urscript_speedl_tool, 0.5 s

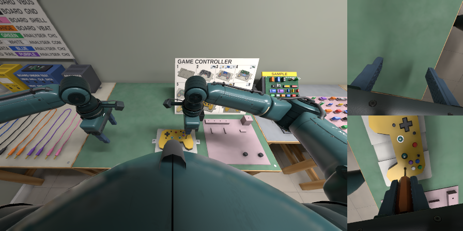R 60 418 259, -1 100 0, 1 0 100, 19. L -258 408 243, 0 100 0, -1 0 -100, 74. Base. Head 0 52. Camera 536, 0 78 62, 100 0 0

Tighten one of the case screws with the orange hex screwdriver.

speedl(in_tool([-0.001, -0.001, 0.001, -0.01, 0.00, 2.18]), a=5) # right
rq_move(255) # right
speedl(in_tool([0.000, 0.000, 0.000, 0.00, 0.00, 0.00]), a=5) # left
rq_move(83) # left
set_base([0.000, 0.000, 0.000])
set_head([0.00, 0.00])
